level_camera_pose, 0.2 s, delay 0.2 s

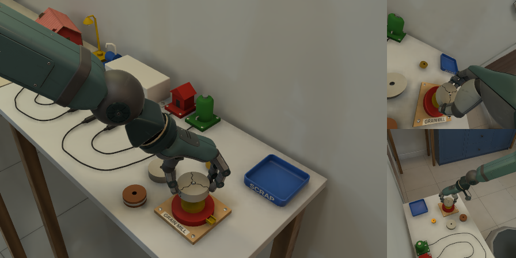R 8 500 484, 0 100 0, 97 0 23, 49, tips 15 15 124, 24 80 125, 5 79 125. Base. Camera 577, 1 61 79, 100 -2 0
R502625371500600500597500523049t500500500i500500500m500500500 B500500500

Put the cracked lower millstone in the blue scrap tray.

R504617372500600500597500523036t501510499i499494500m501494500
